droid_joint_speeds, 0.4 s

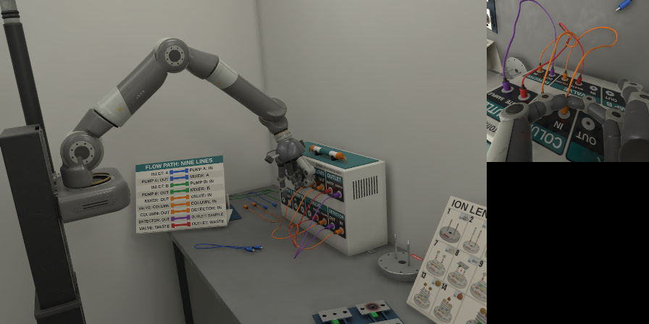R joints 7 45 5 86 -46 47 -90, 739 -122 205, 20 -31 -93, -10 94 -33, 0, tips 0 -13 159, 30 98 175, 0 8 160, -30 98 175. Torso joints 960. Base. Camera 2 -1414 689, 36 90 -25, 91 -40 -11

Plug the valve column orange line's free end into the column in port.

[0.01, 0.06, 0.02, -0.11, 0.00, 0.06, -0.10, 1.00, 0.000, 0.004, -0.005, 0.000, -0.004, 0.001, 0.000, -0.007, -0.007, 0.000, -0.004, 0.003, 0.000, -0.001, 0.000, -0.002]
